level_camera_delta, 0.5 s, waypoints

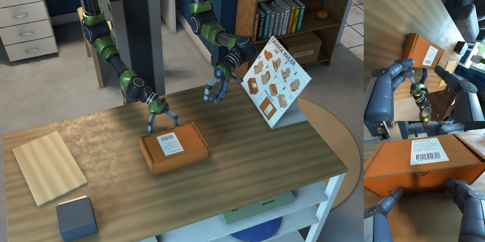R -91 1203 1172, 28 50 -82, -95 -1 -33, 85, tips 0 -52 146, 12 51 147, -12 51 147. L 94 1000 1154, -43 81 -40, -59 -59 -55, 40, tips 0 29 146, 12 -28 146, -12 -28 147. Base. Camera 1241, -1 70 72, 100 2 0

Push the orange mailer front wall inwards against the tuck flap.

R513500469500500500501t500501500i500499500m500501500 L500500500500500500499t500500500i500500500m500500500 B500500500
